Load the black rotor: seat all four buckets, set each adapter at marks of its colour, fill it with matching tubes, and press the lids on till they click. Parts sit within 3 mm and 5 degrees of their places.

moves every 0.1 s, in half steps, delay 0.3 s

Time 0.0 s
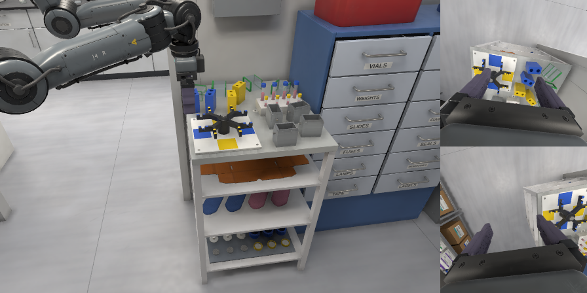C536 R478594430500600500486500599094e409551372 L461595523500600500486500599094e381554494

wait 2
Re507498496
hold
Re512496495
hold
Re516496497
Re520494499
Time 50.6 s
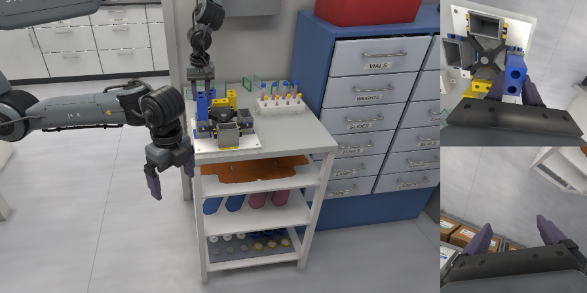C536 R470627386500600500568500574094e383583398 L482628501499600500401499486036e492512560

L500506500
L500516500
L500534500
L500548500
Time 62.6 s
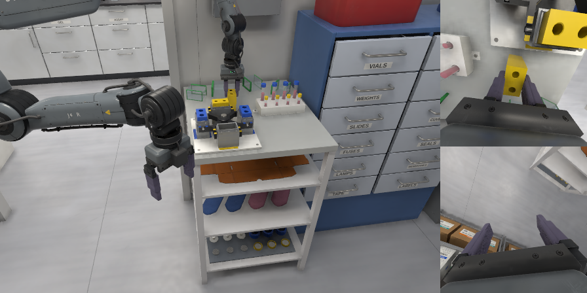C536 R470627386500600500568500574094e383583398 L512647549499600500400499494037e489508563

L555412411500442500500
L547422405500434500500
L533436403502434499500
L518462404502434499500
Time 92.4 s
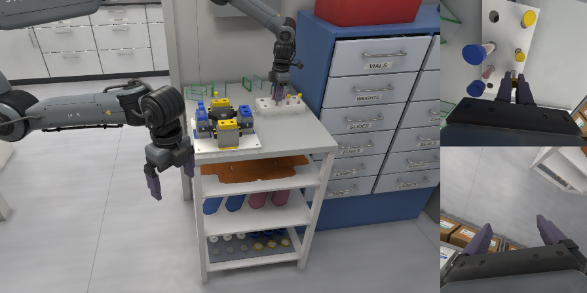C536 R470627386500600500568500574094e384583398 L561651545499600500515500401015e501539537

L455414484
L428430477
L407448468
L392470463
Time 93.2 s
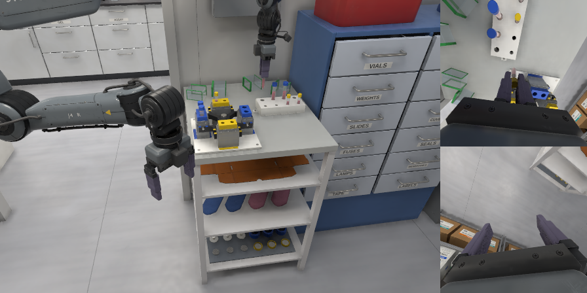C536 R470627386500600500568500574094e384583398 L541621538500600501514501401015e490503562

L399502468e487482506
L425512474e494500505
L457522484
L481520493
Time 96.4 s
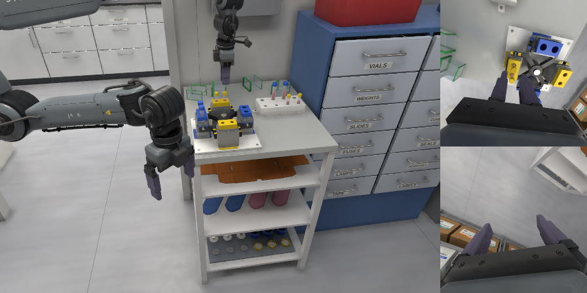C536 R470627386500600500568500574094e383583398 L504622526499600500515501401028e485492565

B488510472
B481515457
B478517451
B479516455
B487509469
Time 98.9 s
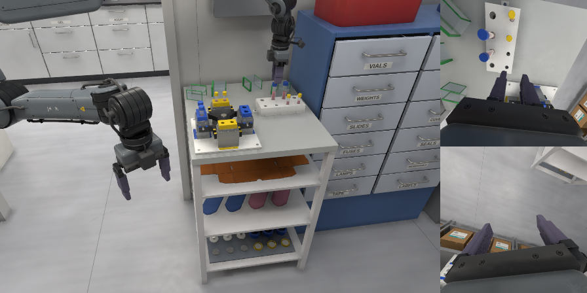C536 R454627385500600500579500561094e371583412 L560627540500600500510500401031e505508553

L519522507
L507510502
hold
hold
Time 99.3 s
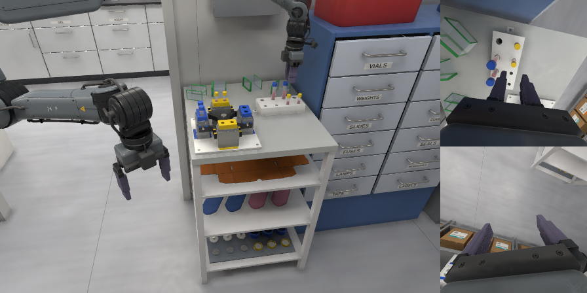C536 R454627385500600500579500561094e371583412 L573631547500600500514500401031e509525544

hold
R500506500 L500506500
R500520500e500518500 L500520500e502516499
R500536500e500536500 L500536500e500532500
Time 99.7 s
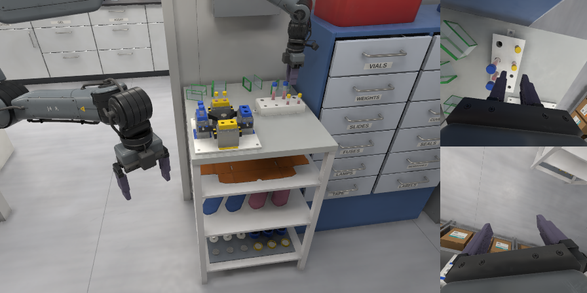C536 R454627385500600500579500561094e371583412 L574633547500600500514500401031e509526542

R498542501e500544500 L499544498e500542500
R500538500e500542500 L500538500e500540500
R500530500e500536497 L502528499e498530504
R500514500 L501512502
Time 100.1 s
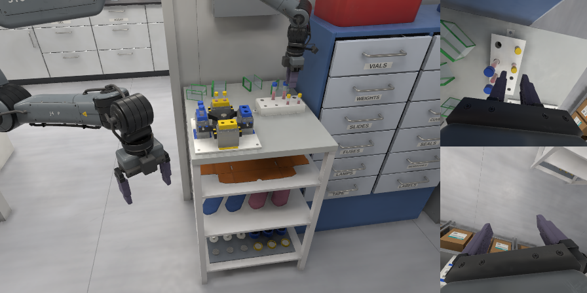C536 R454632385500600500579500561094e371587412 L574637547500600501514501401031e509531541

hold
hold
L499502498
hold
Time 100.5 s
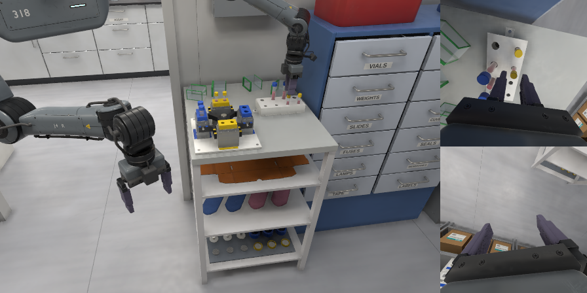C536 R453638385500600500579500561094e371594412 L574644547500600501514501401031e509537542

L500504500
L500518500
L497532497497498500500
L496540495
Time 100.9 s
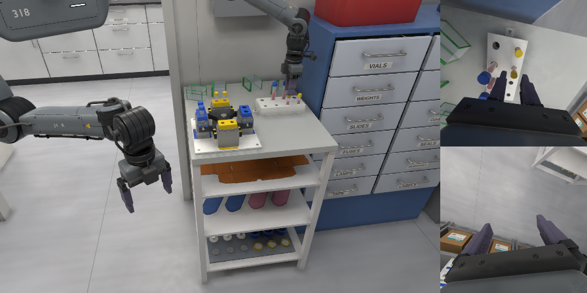C536 R454638385500600500579500561094e371594412 L574643547500600501514501401031e509537542

L499536498500500500469
L499522498
hold
hold
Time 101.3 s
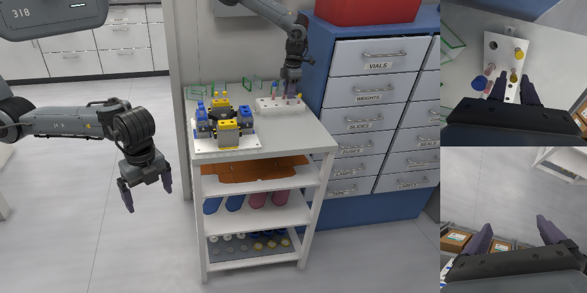C536 R454638385500600500579500561094e371594412 L574649547500600499515499401031e509542538

L501500502
hold
L500496500
L500480500
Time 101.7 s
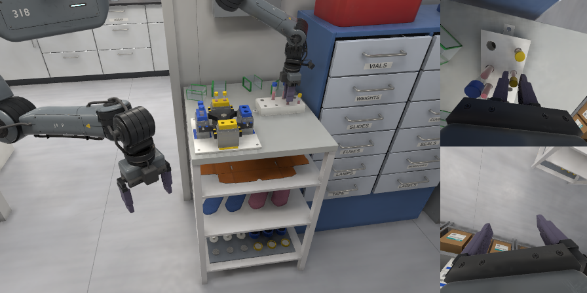C536 R454638385500600500579500561094e371594412 L574652547500600500515500401016e509545536

L501456502
L500428500
L495410497
L478408480
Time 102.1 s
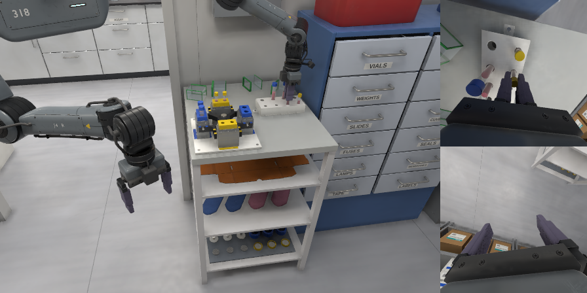C536 R454638385500600500579500561094e371594412 L574650546500600500515500401015e509543538

L458416463
L438432445
L417454427
L406476417
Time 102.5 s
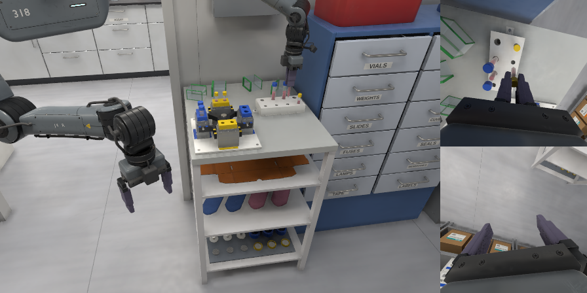C536 R454638385500600500579500561094e371594412 L572632545501600500515500401015e507525550

L403492414
L405498413e488490513
L405500416e492498509
L406500414
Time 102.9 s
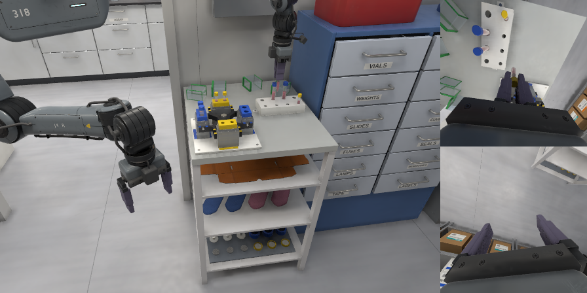C536 R454638385500600500579500561094e371594412 L555621530501600500515500401015e501507557

L405502416
L406500414
L406500414
L409500417
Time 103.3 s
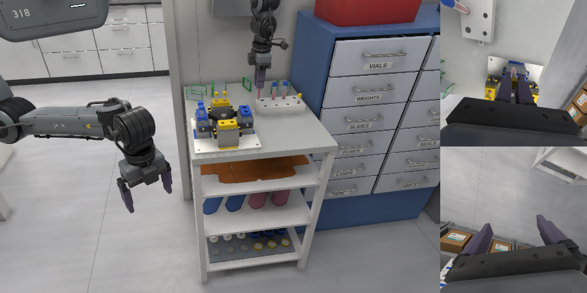C536 R454638385500600500579500561094e371594412 L534621511500600500515500401015e500506559

L413502422
L433510439
L460522463
L482522481
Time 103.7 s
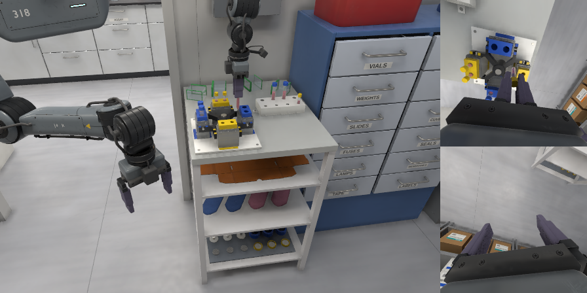C536 R454638385500600500579500561094e371594412 L513621492500600500515500401015e504514555

L493510495
hold
hold
L500502500
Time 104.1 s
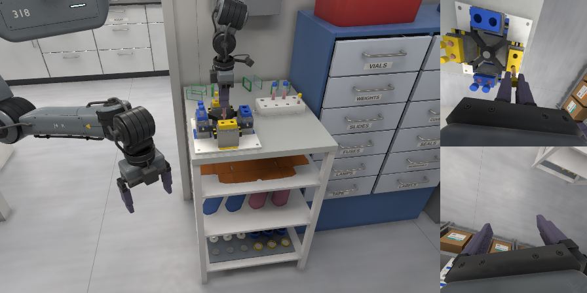C536 R454638385500600500579500561094e371594412 L502624482500600500515500401015e507525549

L497508500
L496516501
L497520503
L498524501
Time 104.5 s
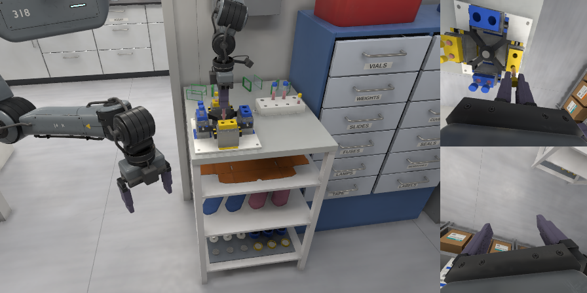C536 R454638385500600500579500561094e371594412 L502625482500600500515500401015e508525549

L500536500
L500546500500500500513
L500540500
L500528500
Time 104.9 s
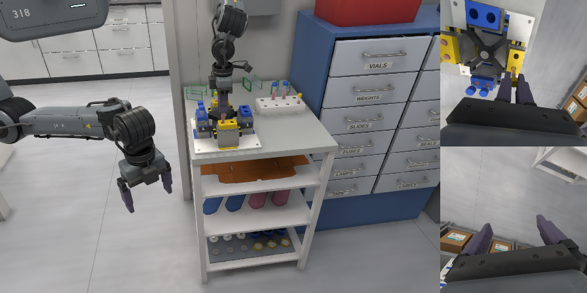C536 R454638385500600500579500561094e371594412 L501630482500600500515500401015e508527548

hold
hold
L502500499
hold
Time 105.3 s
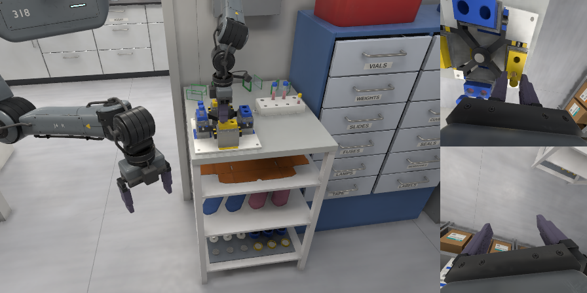C536 R454638385500600500579500561094e371594412 L501638483500600500515500401028e508531546

hold
hold
L500480500
L500460500
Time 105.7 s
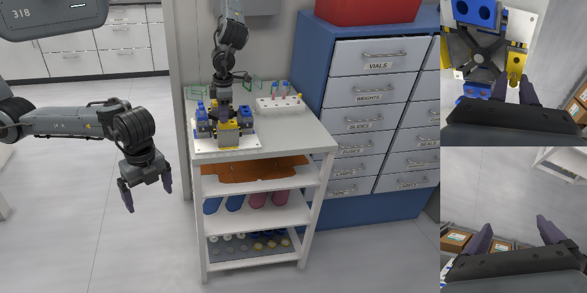C536 R454638385500600500579500561094e371594412 L502638482500600500515500401028e508532546

L500448500
L501444504
L513464518500500497500
L527490538502500496500
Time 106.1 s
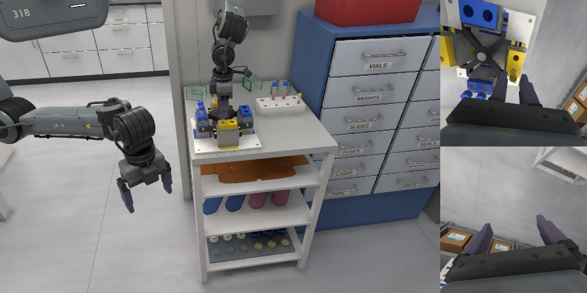C536 R454638385500600500579500561094e371594412 L502632482500600500515500401028e508529547

L548504562502500493500
L566508583501500489500
L575506591501500486500
L578506589501500486500e474446525
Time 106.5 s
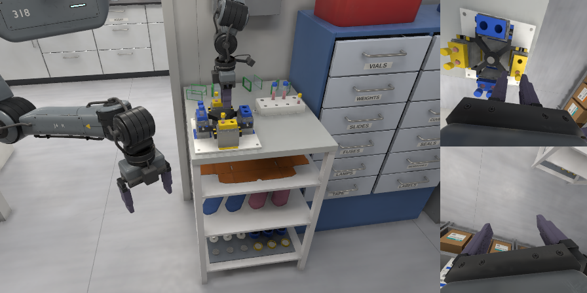C536 R454638385500600500579500561094e371594412 L506626488503600500515500401028e506521551

L581508583501500486500
L586506579501500486500
L587506578502500487500
L592506574501500486500
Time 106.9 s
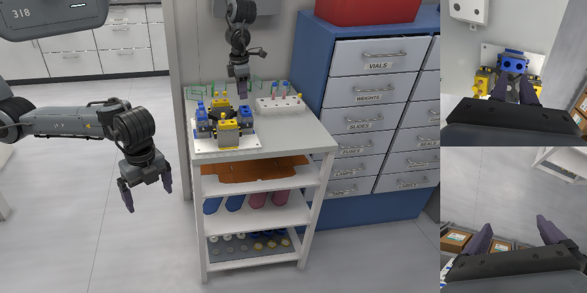C536 R454638385500600500579500561094e371594412 L523627508513599501515500401028e501507558

L594508570501500486500
L595506566501500486500
L597506562503500485500
L600506559504500486500
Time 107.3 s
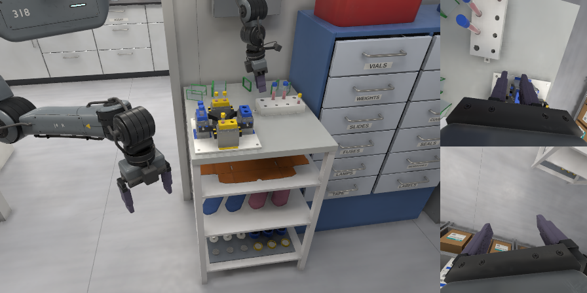C536 R454638385500600500579500561094e371594412 L543629525523597503515499401028e498502559

L605508555502500487500
L605510550501500486500
L599528542501500486500
L584546534501500489500
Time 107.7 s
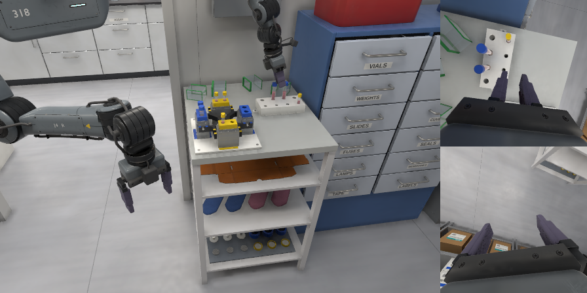C536 R454638385500600500579500561094e371594412 L565631539532594504514500401028e500505558

L554550520502500493500
L525544508502500496500
L508526501
hold
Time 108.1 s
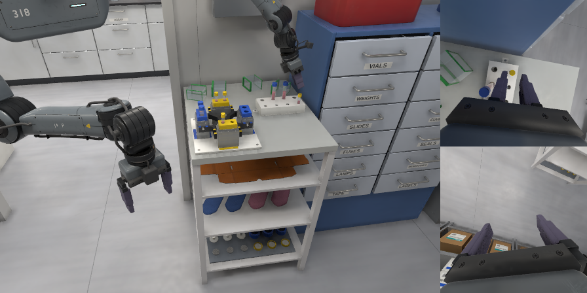C536 R454638385500600500579500561094e371594412 L585638548540591505514499401028e504519554

L500500500
hold
hold
hold
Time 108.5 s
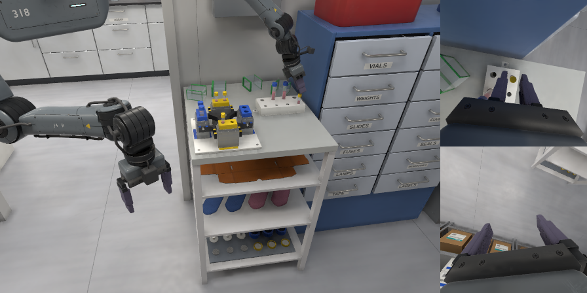C536 R454638385500600500579500561094e371594412 L588642549542591506514500401028e505525552

L500518500
L502538499
L500546497
L500540500500500500472
L500522500
L500506500
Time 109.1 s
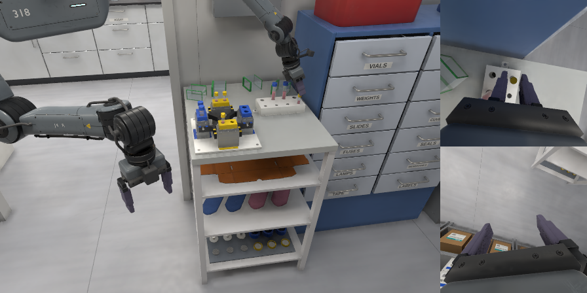C536 R454638385500600500579500561094e371594412 L588646549541591506514500401028e506529550

hold
hold
hold
L500498500
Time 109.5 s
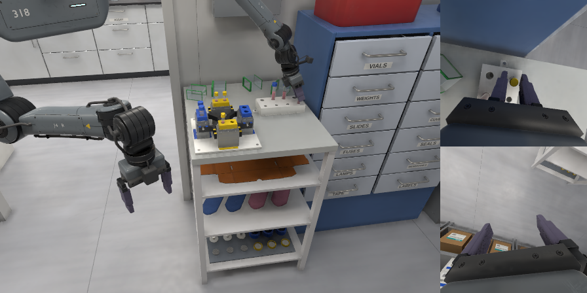C536 R454638385500600500579500561094e371594412 L588652548541591506514500401025e506534549

L500482500
L500462500
L501436502
L497418497500502500500
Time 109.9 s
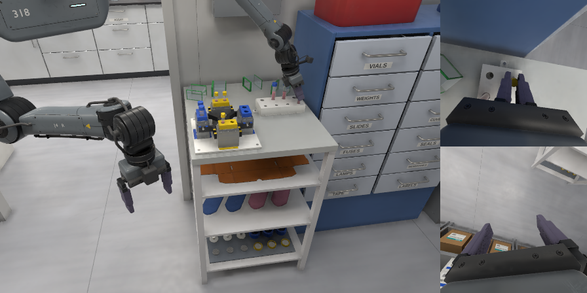C536 R454638385500600500579500561094e371594412 L588651548541591506514500401015e506534549

L481408484500510500500
L463412466498522501500
L441426446498536501500e469412529
L421446428500548500500e464424528
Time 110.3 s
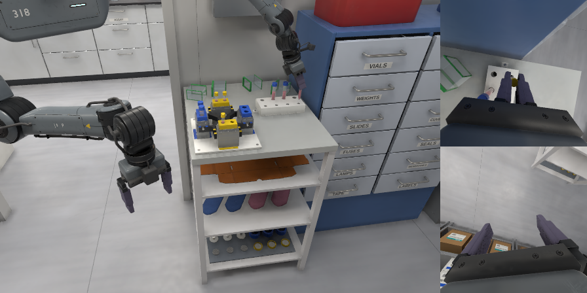C536 R454638385500600500579500561094e371594412 L587636548542591505512500401015e505522553

L410472422500554500500e470438517
L409492420498554501500
L409500417498554501500
L407500419498556501500
